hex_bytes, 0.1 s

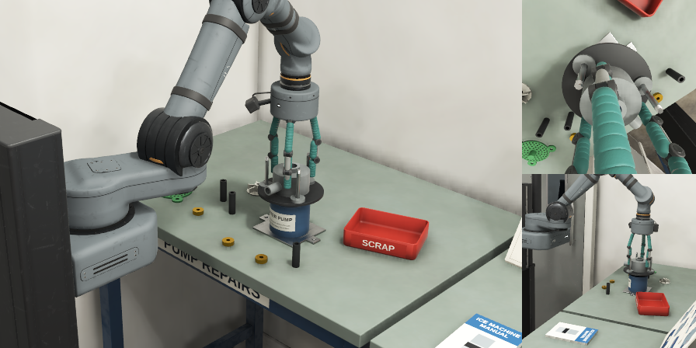R 80 775 1697, -1 100 0, 75 0 -66, 78. Base. Camera 912, 1 42 91, 100 -2 0

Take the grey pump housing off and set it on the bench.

8007FC7E3800800800741800800800
